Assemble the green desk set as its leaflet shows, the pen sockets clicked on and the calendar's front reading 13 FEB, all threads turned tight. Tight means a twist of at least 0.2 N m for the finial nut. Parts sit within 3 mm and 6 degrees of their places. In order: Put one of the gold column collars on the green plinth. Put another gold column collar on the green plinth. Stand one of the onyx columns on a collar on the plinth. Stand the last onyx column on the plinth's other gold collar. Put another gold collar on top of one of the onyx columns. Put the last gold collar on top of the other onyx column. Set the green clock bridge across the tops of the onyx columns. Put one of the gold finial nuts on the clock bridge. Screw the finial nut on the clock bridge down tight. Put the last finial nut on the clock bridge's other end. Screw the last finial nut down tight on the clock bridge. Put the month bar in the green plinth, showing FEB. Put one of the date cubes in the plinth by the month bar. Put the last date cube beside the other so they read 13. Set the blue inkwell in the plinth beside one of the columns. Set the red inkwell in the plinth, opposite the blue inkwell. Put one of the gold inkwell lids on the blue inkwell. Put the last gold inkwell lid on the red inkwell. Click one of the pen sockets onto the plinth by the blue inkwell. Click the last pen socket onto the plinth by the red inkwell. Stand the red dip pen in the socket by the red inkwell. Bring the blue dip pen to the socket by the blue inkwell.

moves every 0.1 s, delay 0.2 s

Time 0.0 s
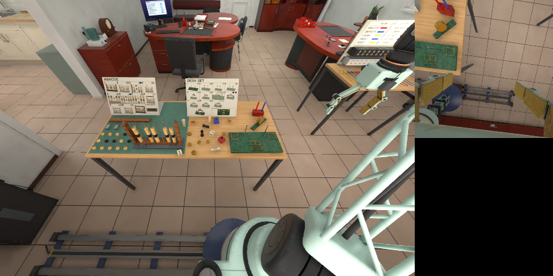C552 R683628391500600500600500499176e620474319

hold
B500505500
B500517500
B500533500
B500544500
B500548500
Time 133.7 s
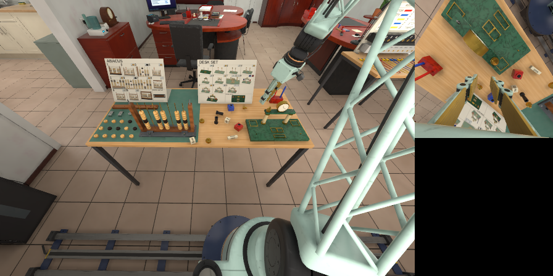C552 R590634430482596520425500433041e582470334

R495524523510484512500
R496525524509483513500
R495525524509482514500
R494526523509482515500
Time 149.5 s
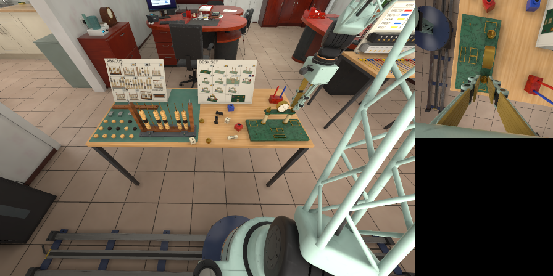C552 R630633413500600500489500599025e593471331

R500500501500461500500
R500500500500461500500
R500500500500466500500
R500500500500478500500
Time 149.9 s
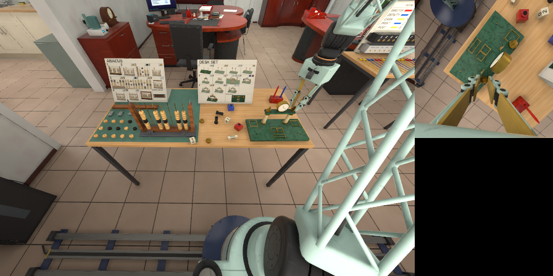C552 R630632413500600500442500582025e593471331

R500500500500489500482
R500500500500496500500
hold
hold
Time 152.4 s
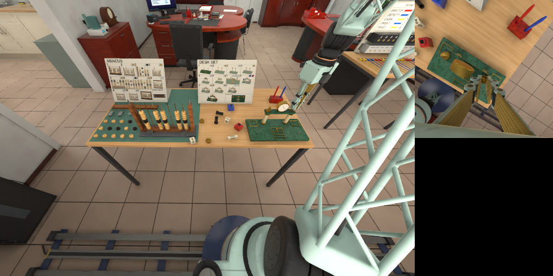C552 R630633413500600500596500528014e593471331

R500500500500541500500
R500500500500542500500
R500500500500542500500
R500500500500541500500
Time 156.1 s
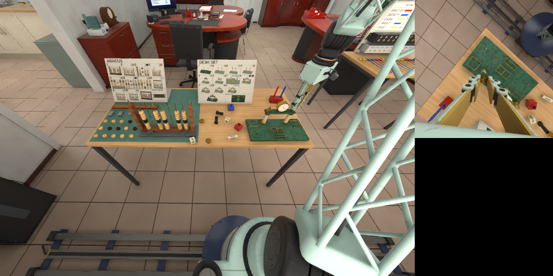C552 R630632413500600500425500434022e593471331

R500500500500459500500
R500500500500459500500
R500500500500459500500
R500500500500459500500
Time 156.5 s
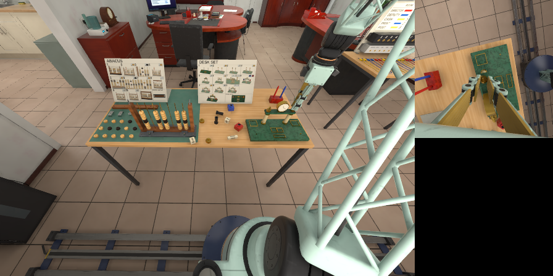C552 R630632413500600500478500403022e593471331

R500500500500459500500
R500500500500459500500
R500500500500458500500
R500500500500458499500
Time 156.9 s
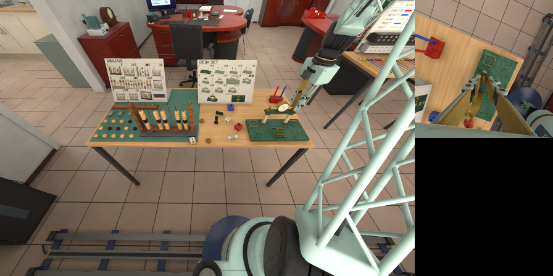C552 R630632413500600500538500408022e593471331

R500500500500459499500
R500500500500459500500
R500500500500459500500
R500500500500459500500
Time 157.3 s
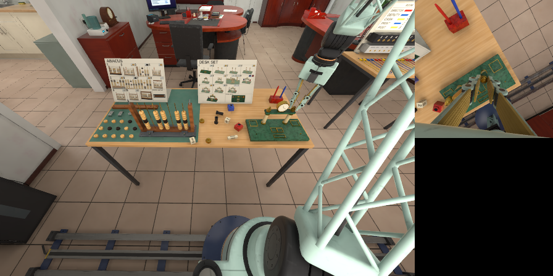C552 R630632413500600500581500441022e593471331

R500500500500459500500
R500500500500459500500
R500500500500459500500
R500500500500458500500
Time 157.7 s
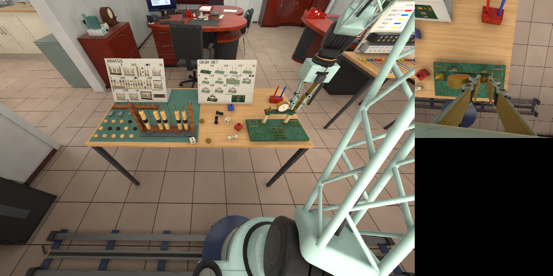C552 R630633413500600500600500507022e593471331

R500500500500458500500
R500500500500459500500
R500500500500459500500
R500500500500459500500
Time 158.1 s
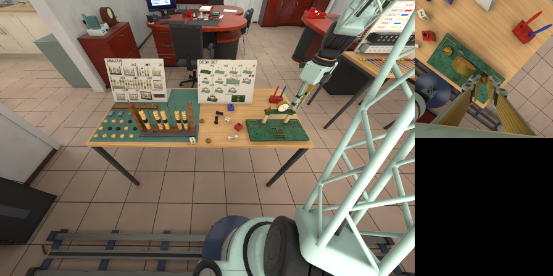C552 R630633413500600500581500558022e593471331

R500500500500459500500
R500500500500459500500
R500500500500459500500
R500500500500459500500
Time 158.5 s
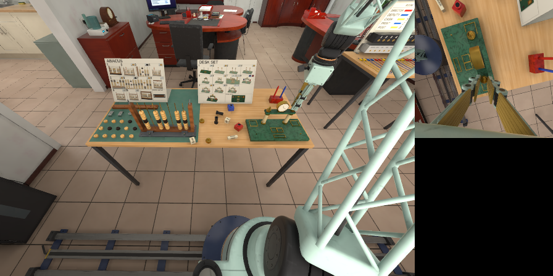C552 R630632413500600500532500595022e593471331

R500500500500458500500
R500500500500458500500
R500500500501459500500
R500500500501459500500
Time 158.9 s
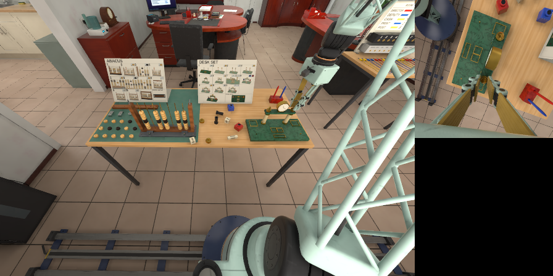C552 R630633413500600499463500593022e593471331

R500500500500465500500
R500500500500477500500
R500501500500489500500
hold
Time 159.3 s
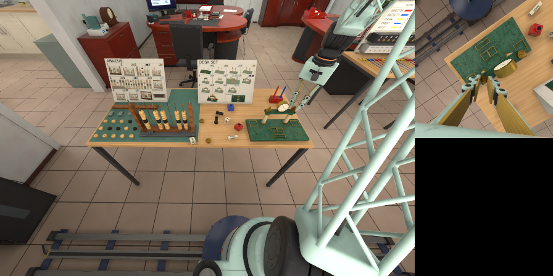C552 R630632413500600500420500560022e593471331

hold
R500500500500500500485
hold
hold
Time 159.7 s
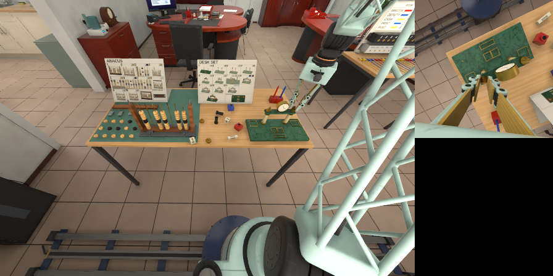C552 R630633413500600500417500555022e593471331

hold
hold
hold
hold
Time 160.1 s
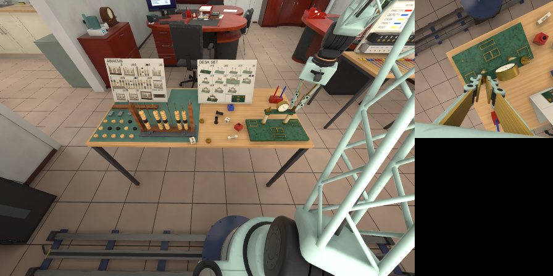C552 R630633413500600500416500555014e593471331

hold
R500500500500517500500
R500500500500535500500
R500500500500542500500
R500500500500541500500
R500500500500541500500
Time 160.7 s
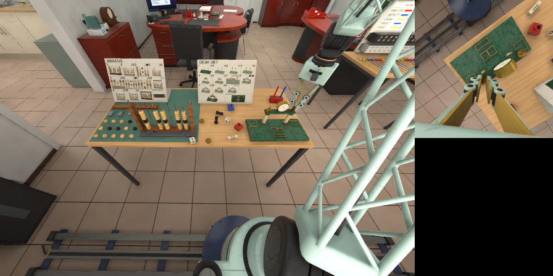C552 R630633413500600500439500579014e593471331

R500500500500541500500
R500500500500542500500
R500500500500542500500
R500500500500541500500
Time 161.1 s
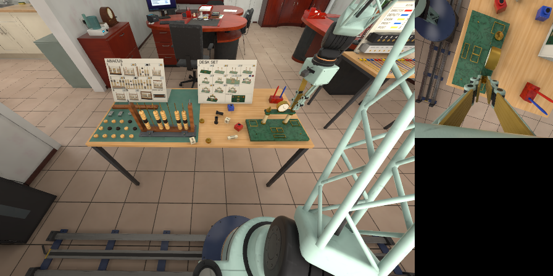C552 R630633413500600500496500600014e593471331

R500500500500541500500
R500500500500541500500
R500500500500541500500
R500500500500542500500
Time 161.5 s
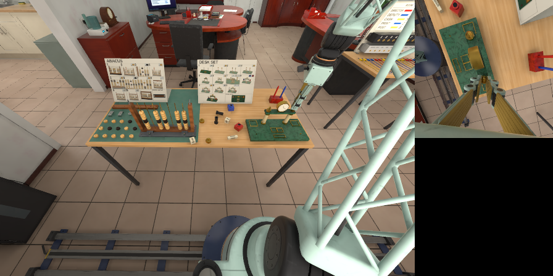C552 R630633413500600500549500587014e593471331

R500500500500542500500
R500500500500541501500
R500499500500541501500
R500499500500541500500
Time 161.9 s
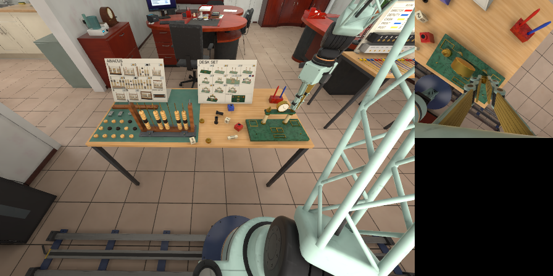C552 R630633413500600500594500535014e593471331

R500499500500542500500
R500499500500542500500
R500499500500541500500
R500499500500541500500
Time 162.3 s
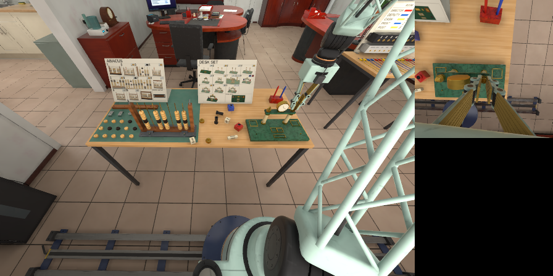C552 R630633413500600500596500473014e593471331

R500499500500541500500
R500499500500541500500
R500499500500542500500
R500499500500542500500
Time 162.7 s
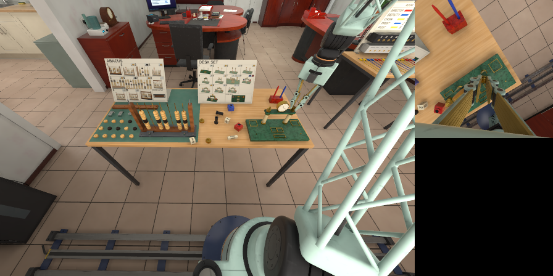C552 R630633413500600500569500428014e593471331

R500499500500541500500
R500499500500541500500
R500499500500541500500
R500499500500541500500
